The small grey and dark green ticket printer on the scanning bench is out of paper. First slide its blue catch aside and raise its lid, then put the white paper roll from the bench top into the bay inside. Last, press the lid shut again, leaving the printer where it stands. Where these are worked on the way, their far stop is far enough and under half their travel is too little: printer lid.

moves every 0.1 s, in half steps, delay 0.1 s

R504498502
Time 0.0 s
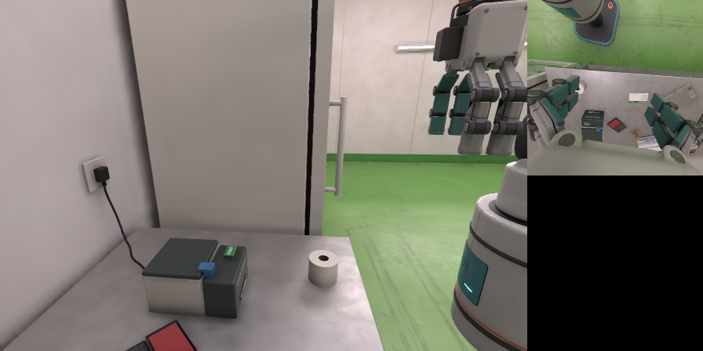C518 R568522343500600500473500404120e670429400

R502500511
R501504523
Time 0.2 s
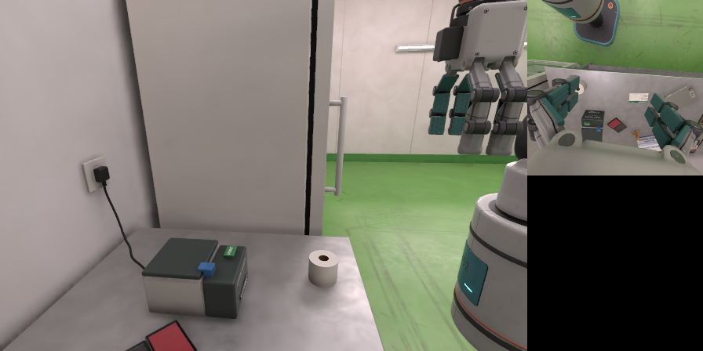C518 R568522344500600500473500404120e670429400

R498512546
R497520573
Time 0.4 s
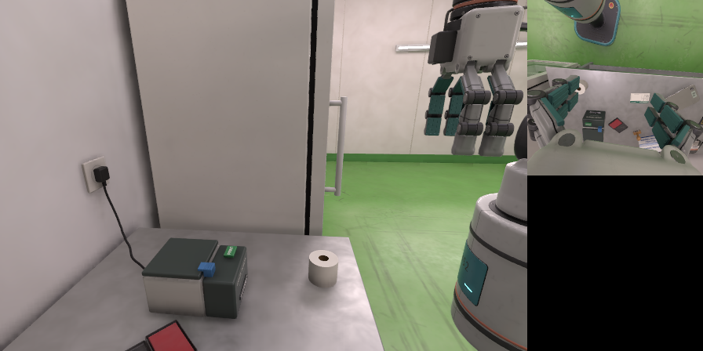C518 R567523347500600500473500404120e670429400

R494526591500498500500
R494528599500498500460
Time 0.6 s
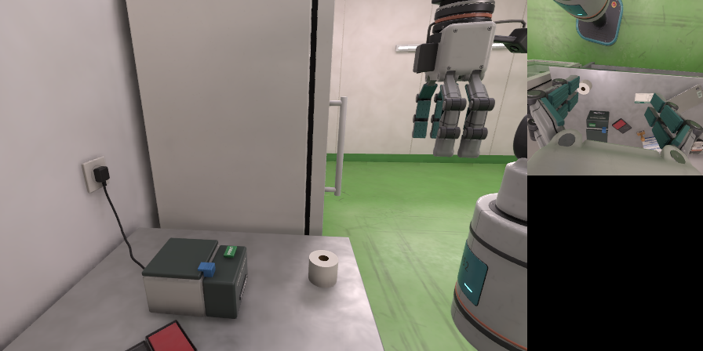C518 R567526356500600500473500404120e672429400

R492528600501498502460
R492530600503498501460
